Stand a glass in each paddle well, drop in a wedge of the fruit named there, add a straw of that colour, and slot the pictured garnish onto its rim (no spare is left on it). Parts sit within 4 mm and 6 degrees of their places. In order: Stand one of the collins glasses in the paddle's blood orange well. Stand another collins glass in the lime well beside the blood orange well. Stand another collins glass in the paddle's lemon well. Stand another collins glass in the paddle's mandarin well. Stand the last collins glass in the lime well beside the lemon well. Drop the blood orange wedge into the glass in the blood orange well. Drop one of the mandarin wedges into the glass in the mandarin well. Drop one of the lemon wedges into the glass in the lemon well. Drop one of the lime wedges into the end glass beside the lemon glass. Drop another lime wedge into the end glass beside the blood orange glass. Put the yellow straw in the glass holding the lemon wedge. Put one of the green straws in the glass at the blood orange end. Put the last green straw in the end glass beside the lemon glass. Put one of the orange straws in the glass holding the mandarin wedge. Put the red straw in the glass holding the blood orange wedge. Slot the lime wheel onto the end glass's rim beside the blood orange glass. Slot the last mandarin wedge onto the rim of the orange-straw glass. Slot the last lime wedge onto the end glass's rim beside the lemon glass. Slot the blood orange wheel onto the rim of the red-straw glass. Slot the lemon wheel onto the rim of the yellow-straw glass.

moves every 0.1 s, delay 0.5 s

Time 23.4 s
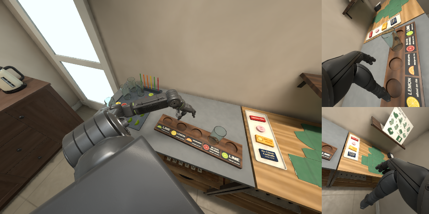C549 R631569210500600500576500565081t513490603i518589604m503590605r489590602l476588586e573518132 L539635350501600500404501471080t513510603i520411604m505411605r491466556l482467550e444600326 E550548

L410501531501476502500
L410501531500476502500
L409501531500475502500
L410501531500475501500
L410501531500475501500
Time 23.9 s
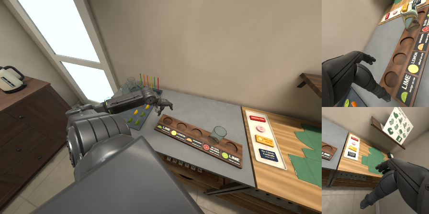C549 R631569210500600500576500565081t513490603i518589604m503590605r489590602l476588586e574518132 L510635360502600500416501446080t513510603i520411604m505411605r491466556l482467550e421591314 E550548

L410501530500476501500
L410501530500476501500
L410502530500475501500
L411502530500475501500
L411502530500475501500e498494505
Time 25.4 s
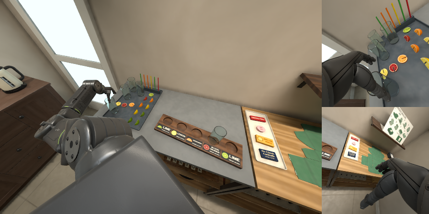C549 R631569210500600500576500565081t513490603i518589604m503590605r489590602l476588586e574518132 L409636396502600500496500400080t513510603i520411604m505411605r491466556l482467550e410588299 E550548

hold
hold
hold
L501500499
hold
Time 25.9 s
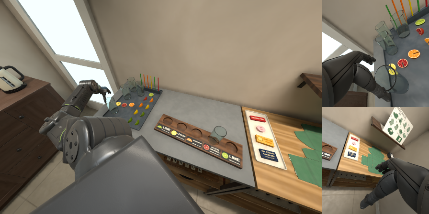C549 R631569210500600500576500565081t513490603i518589604m503590605r489590602l476588586e574518132 L401638398500600500504500400080t513510603i520411604m505411605r491466556l482467550e411587302 E550548

L502500499
L501500499
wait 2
L501510499
L501521500t500498501i499503501m500503500
L501529500t500492501i499508501m500508500
L501529500t500489501i500512501m500512500
L501521499t500494500i500510500m500511500
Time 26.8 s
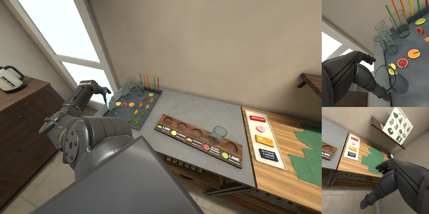C549 R631569210500600500576500565081t513490603i518589604m503590605r489590602l476588586e574518132 L402639398500600500504500400080t513510603i520411604m505411605r491466556l482467550e411587302 E550548

Lt500496500i500504500m500505500
L500505498t500496501i500501500m500501500
Lt500488502i500503501m500503500r500500498l500500498
Lt501481501i500507501m500507500
Lt501480500i499509501m500509500r500500497l501500498
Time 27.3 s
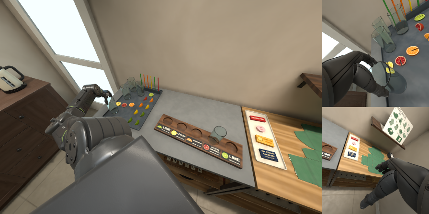C549 R631569210500600500576500565081t513490603i518589604m503590605r489590602l476588586e574518132 L402647399500600500504500400069t513502605i520420605m505420605r491466556l482467550e413590303 E550548

L500499500i499510501l501500498
L500489500r500500498
L501478500r500500498l500500498
L508469495501502500500r500500498l500500498
L518466487501505500500
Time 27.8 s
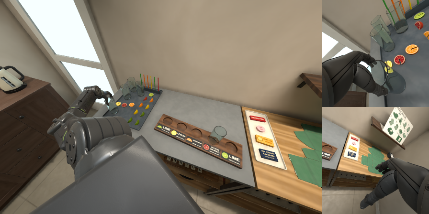C548 R631569211500600500576500565081t513490603i518589604m503590605r489590602l476588586e574518132 L402649398500600500504500400066t512499605i520421605m505421605r491467554l482467548e414591304 E550548

L536468475500509500500r500500498l500499498e485494472
L551471466500514499500e487499466
L562476459500516499500e494510463
L565481457500517499500r500499498l500499499e498514465
L559485461500516500500
L552488466500514500500
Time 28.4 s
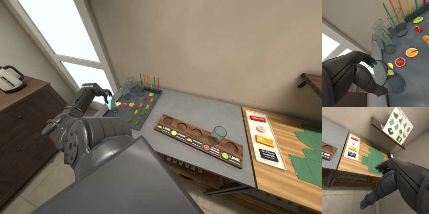C549 R631569210500600500576500565081t513490603i518589604m503590605r489590602l476588586e574518131 L404642397500600500502500400066t513499605i520421606m505421605r492467551l482467546e412589300 E550548

L551489467499514499500e503511481
L555489465499515499500e507516483
L563488461499517499500
L570486458500519499500t501482500m500509499r500499499l500499499
L575486457500520499500
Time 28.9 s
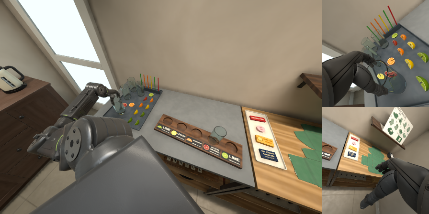C549 R631569210500600500576500565081t513490603i518589604m503590605r489590602l476588586e574518132 L423634385500600501485501401066t513499605i520421606m505421605r492466549l482466544e409592287 E550548

L578485457500520499500e499498504
L580485458499521499500e499495514
L580485459499521499500e501495524
L581485460499521499500e505497534
L581485462500521500500e505487549
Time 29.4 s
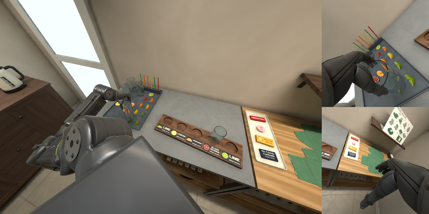C549 R631569210500600500576500565081t513490603i518589604m503590605r489590602l476588586e574518132 L447629370500600501463500407066t513499605i520421606m505421605r492466548l482465543e411596281 E550548

L583485463500521499500e510482563
L583485465500521499500e516473576
L584486466499521499500
L583486467499521499500
L575487471499519499500e549452586
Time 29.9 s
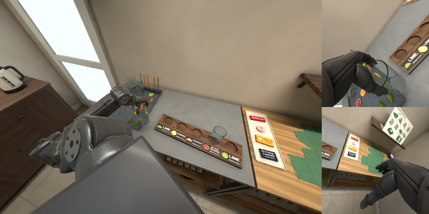C549 R631569210500600500576500565081t513490603i518589604m503590605r489590602l476588586e574518132 L478624355500600501440500420066t513499605i520421606m505421605r492465547l481465543e411595286 E550548

L563488477500516500500e550469566
L556489482500514500500e554500543
L561488482500515500500e567524531
L572486479500517499500e579526529
L582484477500520499500e590516529
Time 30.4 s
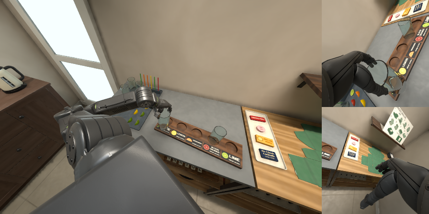C549 R631569210500600500576500565081t513490603i518589604m503590605r489590602l476588586e574518132 L511618342500600500420501440066t513499605i520421606m505421605r492465547l481465543e418587315 E550548

L587483477501521499500e593500528
L588483478501521500500e592486525
L587483480501521500500e589474520
L583483482501519499500e581466515
L578484485501518499500e575467507
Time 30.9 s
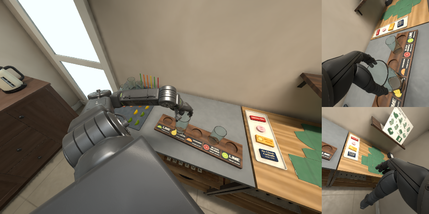C549 R631569210500600500576500565081t513490603i518589604m503590605r489590602l476588586e574518132 L536615334500600499409500458065t513500605i520421606m505421605r492465547l481465543e441586334 E550548

L573486487501517499500e571476497
L571490489501516499500e568486488
L574499489501516499500e569492479
L576510489501517499500e570496471
L570522489500516498500e563501467
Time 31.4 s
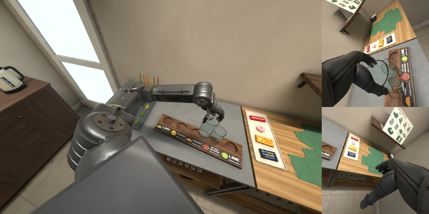C549 R631569210500600500576500565081t513490603i518589604m503590605r489590602l476588586e573518131 L569610326499600499401499484066t513500605i520421606m505421605r492465547l481465543e475583343 E550548

L559533491500513498500
L545543493501510498500
L533551495501507498500
L522556497501505499500
L514559499
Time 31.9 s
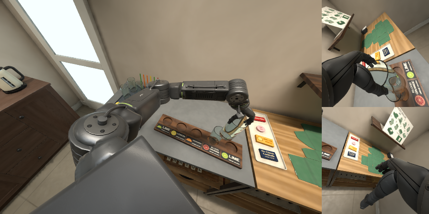C549 R631569210500600500576500565081t513490603i518589604m503590605r489590602l476588586e573518131 L598608321499600500400499506066t513500605i520421606m505421605r492465547l481465543e503577339 E550548

L508554500501502499500t499482500r500499500
L503546500
L500530500
hold
hold
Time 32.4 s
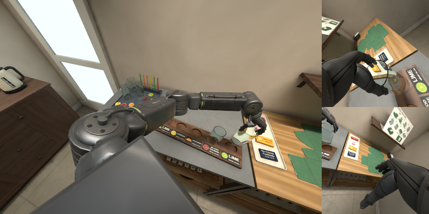C549 R630569210500600500576500565081t513490603i518589604m503590605r489590602l476588586e572518132 L616625319500600500402500521066t513499605i520421606m505421605r492465547l481465543e519581327 E550548

hold
hold
hold
hold
Lt501482500
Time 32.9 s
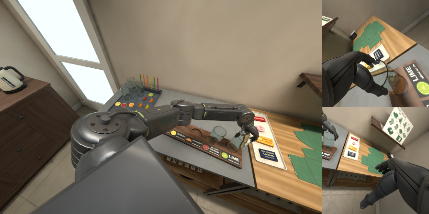C549 R630569210500600500576500565081t513490603i518589604m503590605r489590602l476588586e572518132 L619641318500600500403500522066t512499605i520421606m505421605r492464547l481464543e523587320 E550548

L497497501
hold
hold
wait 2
L497502500499500500500
L497507499
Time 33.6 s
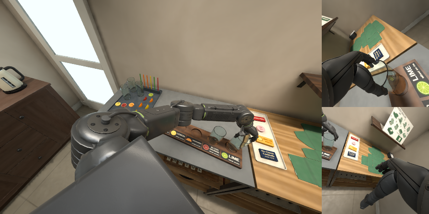C549 R630569210500600500576500565081t513490603i518589604m503590605r489590602l476588586e572518131 L619642319500600501403500522066t512499605i520421606m505421605r492464547l481464543e523587320 E550548

L497510499
L497509499
L497506500t502482500i498510500
hold
L498500500
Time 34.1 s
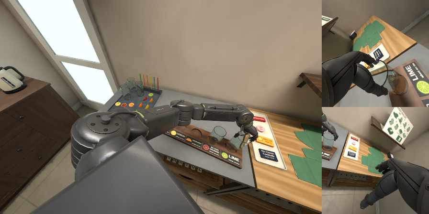C549 R630569210500600500576500565081t513490603i518589604m503590605r489590602l476588586e572518131 L618642319500600501403500522066t512499605i520421606m505421605r492464547l481464543e522587320 E550548

hold
hold
hold
L498502500t500491501i500505501m501504500
L498505500t499500500i500501500m500501500
